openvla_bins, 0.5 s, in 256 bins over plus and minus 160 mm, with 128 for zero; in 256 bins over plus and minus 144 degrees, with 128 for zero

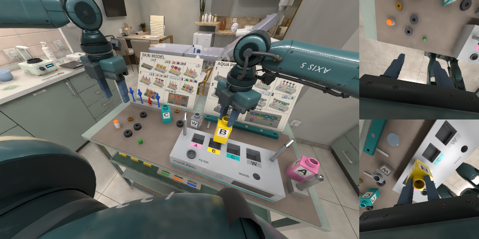R 156 1 398, 1 73 68, 46 61 -65, 26. L -209 -78 399, -1 73 68, 93 26 -26, 64. Base. Camera 478, 0 -73 -68

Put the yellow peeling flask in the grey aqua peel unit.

122 140 137 128 129 129 38 128 128 128 128 128 128 148 128 128 128
